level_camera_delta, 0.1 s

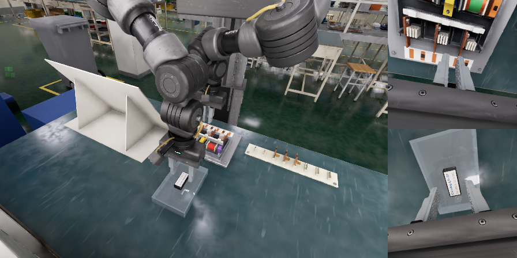R -18 437 342, 0 100 0, -90 0 43, 46. L 67 427 599, 0 100 0, -88 0 47, 13. Base. Camera 502, 2 62 78, 100 -3 0

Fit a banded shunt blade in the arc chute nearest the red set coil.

R501500500500500500500 L554496477499500499503 B500500500
